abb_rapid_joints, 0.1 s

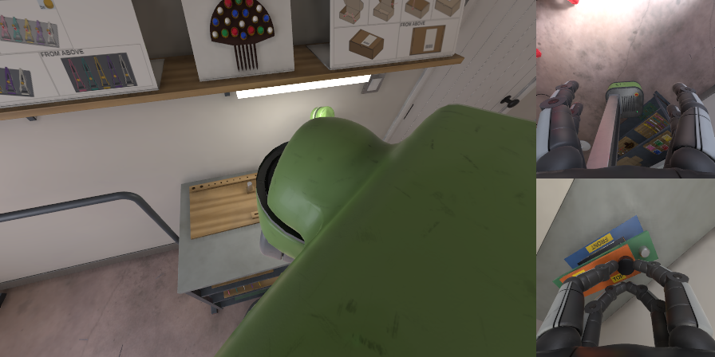R joints 76 44 8 43 141 117 69, 219 -760 954, 0 0 -100, 100 -7 0, 19, tips 18 -17 146, 18 18 146, -18 6 146, -18 -4 146. L joints 95 -28 88 55 67 -156 147, 47 570 1059, 0 0 -100, 100 -9 0, 126, tips 18 74 147, 18 -74 147, -18 -74 147, -18 74 147. Torso joints 826. Base. Head -60 52. Camera 69 -67 1666, 31 -54 -78, -87 -50 0
T_ROB_R: MoveAbsJ [76.2,43.9,8.2,42.7,140.9,116.5,68.7], vmax, fine, tool0;
T_ROB_R: g_MoveTo 18.5;
T_ROB_R: Set_thumb [18.4,-16.7,145.9];
T_ROB_R: Set_index [18.4,17.8,145.7];
T_ROB_R: Set_middle [-18.4,5.5,146.2];
T_ROB_R: Set_ring [-18.4,-4.1,146.3];
T_ROB_L: MoveAbsJ [95.0,-28.1,88.5,55.1,66.7,-155.9,146.6], vmax, fine, tool0;
T_ROB_L: g_MoveTo 126.1;
T_ROB_L: Set_thumb [18.4,74.0,146.6];
T_ROB_L: Set_index [18.4,-74.1,146.5];
T_ROB_L: Set_middle [-18.4,-74.1,146.5];
T_ROB_L: Set_ring [-18.4,74.1,146.5];
Set_torso [825.6];
Set_base [0.0,0.0,0.0];
Set_head [-60.1,51.6];

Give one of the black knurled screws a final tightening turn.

T_ROB_R: MoveAbsJ [76.3,44.1,8.2,42.6,141.0,116.5,68.7], vmax, fine, tool0;
T_ROB_R: g_MoveTo 18.4;
T_ROB_R: Set_thumb [18.4,-17.6,145.8];
T_ROB_R: Set_index [18.4,18.8,145.7];
T_ROB_R: Set_middle [-18.4,6.5,146.2];
T_ROB_R: Set_ring [-18.4,-5.1,146.3];
T_ROB_L: MoveAbsJ [95.0,-28.1,88.5,55.1,66.7,-155.9,146.5], vmax, fine, tool0;
Set_head [-60.2,51.6];
